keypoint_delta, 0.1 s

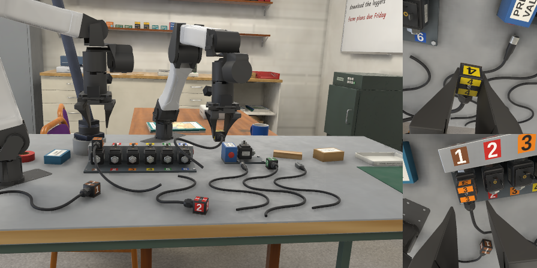R -271 209 992, 0 100 2, 99 -1 15, 41. L 57 226 997, 3 100 -6, 99 -2 14, 27. Camera 331, 1 22 97, 100 -4 0

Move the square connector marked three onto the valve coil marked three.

R496510510498501500499501499 L500500500490500499510500502
